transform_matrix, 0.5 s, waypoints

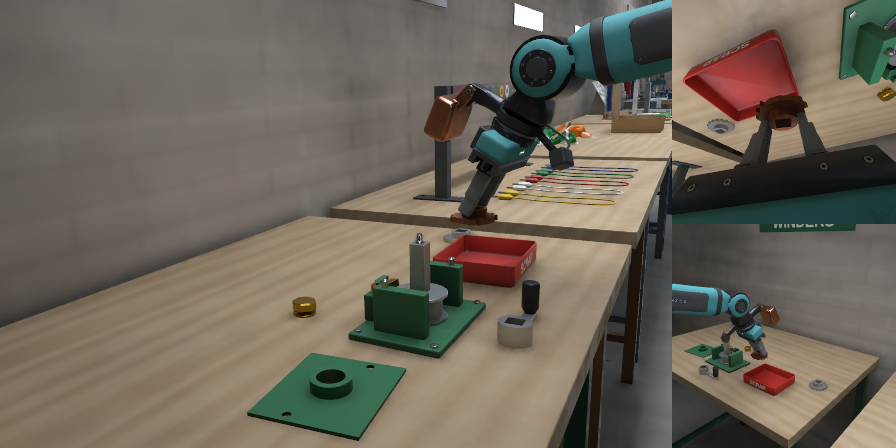R 596 -324 120, 41 -24 -88, 51 86 1, 37. Camera 678 568 302, 15 -96 -23, -99 -14 -5
matrix: -0.753 0.512 0.413 0.596 0.452 0.859 -0.241 -0.324 -0.478 0.005 -0.878 0.120; gripper: 0.037

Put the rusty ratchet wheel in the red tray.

matrix: -0.712 0.583 0.391 0.575 0.513 0.813 -0.276 -0.372 -0.479 0.004 -0.878 0.080; gripper: 0.027
